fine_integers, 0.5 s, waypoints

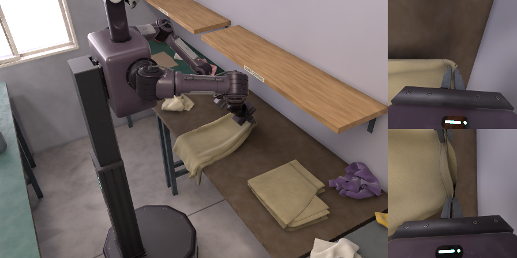R 615 -63 96, 60 19 -78, 79 0 61, 4. L 615 82 92, 61 -19 -77, 79 0 62, 6. Base. Camera -256 -1311 1176, 33 74 -59, 89 -45 -7
61471,-6269,9558,18341,19621,8311,368,61541,8172,9242,18328,17075,4390,631,0,0,0

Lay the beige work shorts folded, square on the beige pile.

61515,-6306,9568,18311,19589,8337,0,61532,8163,9259,18320,17065,4413,740,5577,4,-8
